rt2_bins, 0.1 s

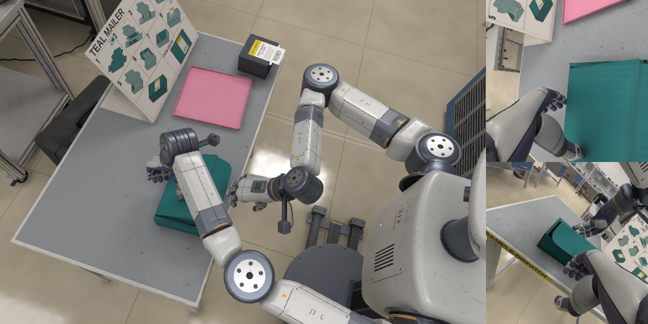R 463 -42 77, 8 0 -100, 100 6 8, 44, tips 15 17 124, 21 76 125, 4 77 126, -12 77 122, -28 79 109. L 673 -25 83, -17 46 -87, -73 53 42, 86, tips 15 4 124, 21 -98 125, 4 -97 125, -12 -98 121, -28 -98 106. Base. Camera 435 288 994, 7 -44 -89, -95 -30 7

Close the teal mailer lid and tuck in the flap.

0 133 128 130 128 128 128 138 128 128 128 128 128 128 128 128 128 128 128 128 128 128 128 127 128 128 128 130 124 33 128 128 128 128 128 128 128 128 128 128 128 128 128 128 128 128 128 128
